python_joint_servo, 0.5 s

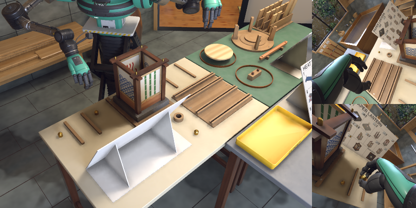R joints 73 33 -81 105 57 -59 28, 471 29 191, 0 0 -100, 69 72 0, 10, tips 17 38 123, 23 63 123, 3 63 123, -10 40 66, -21 39 60. L joints 133 142 -78 133 87 -101 3, 173 516 382, 0 0 -100, -96 -29 0, 36, tips 15 -21 124, 24 -72 125, 6 -72 126, -10 -40 66, -21 -39 60. Torso joints 322. Base. Camera 1399 505 980, -73 -13 -67, -18 98 1
right.servo_j([1.278, 0.578, -1.409, 1.835, 0.996, -1.031, 0.497])
right.gripper.move(0.010)
right.move_thumb(0.017, 0.038, 0.123)
right.move_index(0.023, 0.063, 0.123)
right.move_middle(0.003, 0.063, 0.123)
right.move_ring(-0.010, 0.040, 0.066)
right.move_little(-0.021, 0.039, 0.060)
left.servo_j([2.321, 2.470, -1.367, 2.316, 1.524, -1.765, 0.056])
left.gripper.move(0.036)
left.move_thumb(0.015, -0.021, 0.124)
left.move_index(0.024, -0.072, 0.125)
left.move_middle(0.006, -0.072, 0.126)
left.move_ring(-0.010, -0.040, 0.066)
left.move_little(-0.021, -0.039, 0.060)
torso.move(0.322)
base.move(0.000, 0.000, 0.000)

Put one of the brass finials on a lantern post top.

right.servo_j([1.445, 0.409, -1.319, 1.956, 1.109, -1.273, 0.670])
right.gripper.move(0.000)
right.move_thumb(0.018, 0.057, 0.115)
right.move_index(0.021, 0.055, 0.121)
right.move_middle(0.004, 0.055, 0.119)
right.move_little(-0.021, 0.040, 0.059)
left.servo_j([2.321, 2.469, -1.365, 2.316, 1.526, -1.766, 0.056])
